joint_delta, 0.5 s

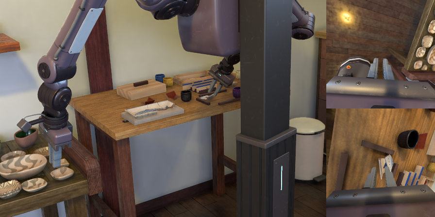R joints -9 55 -8 89 -40 -21 -32, 479 -414 41, 49 10 -87, 85 16 50, 20. L joints 50 123 -106 113 -22 6 162, 186 561 132, 26 0 -97, 96 -11 26, 11. Torso joints 842. Base. Camera -893 1094 653, 71 -62 -32, -67 -74 -6

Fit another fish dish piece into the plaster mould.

R534480476458508506473500 B500500500
